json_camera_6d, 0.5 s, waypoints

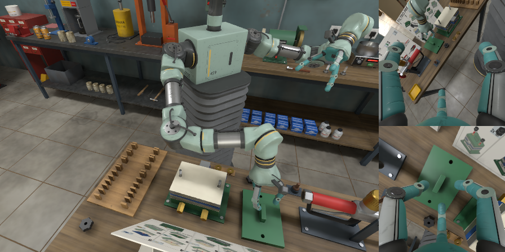R 256 255 668, 13 92 38, -95 1 30, 56, tips 0 -36 147, 31 18 147, -31 18 146. L 502 -198 752, -61 79 2, -64 -51 58, 142, tips 0 82 147, 71 -41 147, -71 -41 147. Base. Camera 747, 0 -75 -66
{"right": {"position": [0.256, 0.255, 0.668], "rotation": [-0.272, 0.403, -0.874, -0.954, 0.008, 0.301], "gripper": 0.056, "thumb": [0.000, -0.036, 0.147], "index": [0.031, 0.018, 0.147], "middle": [-0.031, 0.018, 0.146]}, "left": {"position": [0.502, -0.198, 0.752], "rotation": [-0.465, -0.340, -0.818, -0.643, -0.506, 0.576], "gripper": 0.142, "thumb": [0.000, 0.082, 0.147], "index": [0.071, -0.041, 0.147], "middle": [-0.071, -0.041, 0.147]}, "base": [0.000, 0.000, 0.000]}

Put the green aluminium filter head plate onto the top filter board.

{"right": {"position": [0.255, 0.280, 0.691], "rotation": [-0.273, 0.399, -0.875, -0.953, 0.013, 0.303], "gripper": 0.057, "thumb": [0.000, -0.036, 0.146], "index": [0.031, 0.018, 0.147], "middle": [-0.031, 0.018, 0.146]}, "left": {"position": [0.502, -0.198, 0.752], "rotation": [-0.465, -0.340, -0.817, -0.643, -0.505, 0.576], "gripper": 0.142, "thumb": [0.000, 0.082, 0.147], "index": [0.071, -0.041, 0.147], "middle": [-0.071, -0.041, 0.147]}, "base": [0.000, 0.000, 0.000]}
